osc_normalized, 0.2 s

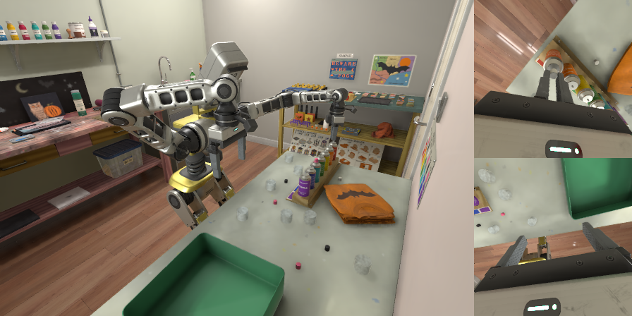R 357 -298 312, 0 0 -100, 0 -100 0, 110. L 475 425 159, 0 0 -100, 47 -88 0, 14. Base. Camera 718 -777 632, -51 73 -45, 83 56 -4

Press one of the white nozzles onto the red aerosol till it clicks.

[0.000, 0.000, 0.000, 0.000, 0.000, 0.000, -1.00, -0.004, -0.001, -0.035, 0.000, 0.000, 0.000, 1.00, 0.000, 0.000, 0.000]
